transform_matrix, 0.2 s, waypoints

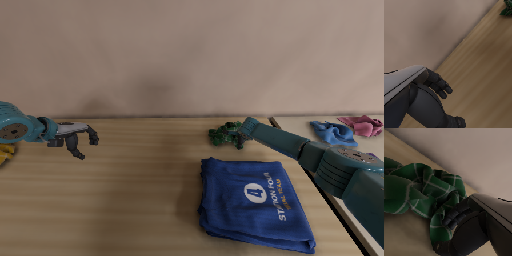R 689 -250 796, 2 -1 -100, 91 -42 2, 34, tips 15 22 124, 21 71 125, 4 72 125. L 506 361 963, 0 0 -100, -99 12 0, 50, tips 15 -15 125, 21 -80 126, 4 -79 125. Base. Head 0 40. Camera 164 0 1343, 77 0 -64, 0 -100 0
right matrix: 0.423 0.906 0.022 0.689 0.906 -0.423 -0.007 -0.250 0.003 0.023 -1.000 0.796; gripper: 0.034; thumb: 0.015 0.022 0.124; index: 0.021 0.071 0.125; middle: 0.004 0.072 0.125
left matrix: -0.116 -0.993 0.000 0.506 -0.993 0.116 0.001 0.361 -0.001 0.000 -1.000 0.963; gripper: 0.050; thumb: 0.015 -0.015 0.125; index: 0.021 -0.080 0.126; middle: 0.004 -0.079 0.125
base: 0.000 0.000 0.000
head: -0.001 0.698

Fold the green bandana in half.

right matrix: 0.423 0.906 0.020 0.688 0.906 -0.423 -0.009 -0.250 0.000 0.022 -1.000 0.792; gripper: 0.013; thumb: 0.016 0.037 0.121; index: 0.021 0.062 0.123; middle: 0.004 0.066 0.124
left matrix: -0.116 -0.993 -0.001 0.506 -0.993 0.116 0.001 0.361 -0.001 0.001 -1.000 0.962
